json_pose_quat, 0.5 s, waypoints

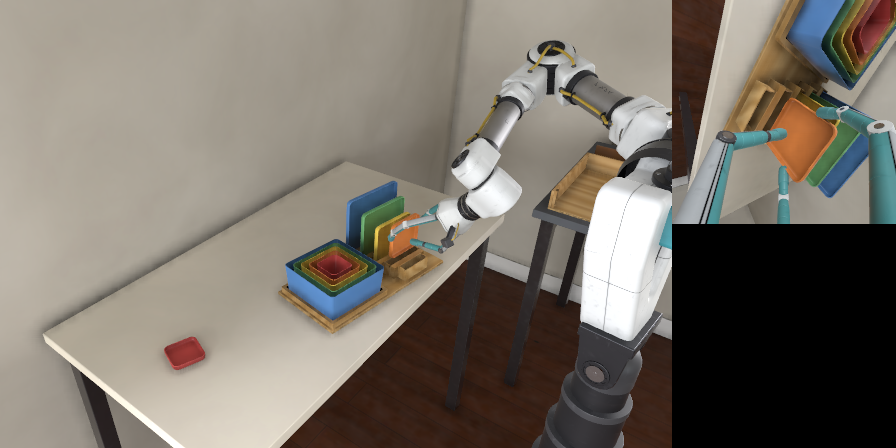R 502 -66 100, 68 -3 -73, 73 -2 68, 66, tips 0 -2 198, 51 28 199, -51 29 199. Base. Camera -164 867 844, 60 -60 -53, -71 -71 1
{"arm": {"position": [0.502, -0.066, 0.100], "rotation": [0.268, 0.668, 0.647, 0.250], "gripper": 0.066, "thumb": [0.000, -0.002, 0.198], "index": [0.051, 0.028, 0.199], "middle": [-0.051, 0.029, 0.199]}, "base": [0.000, 0.000, 0.000]}

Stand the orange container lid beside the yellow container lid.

{"arm": {"position": [0.504, -0.066, 0.093], "rotation": [0.255, 0.670, 0.651, 0.249], "gripper": 0.051, "thumb": [0.000, -0.001, 0.197], "index": [0.029, 0.024, 0.198], "middle": [-0.029, 0.026, 0.198]}}
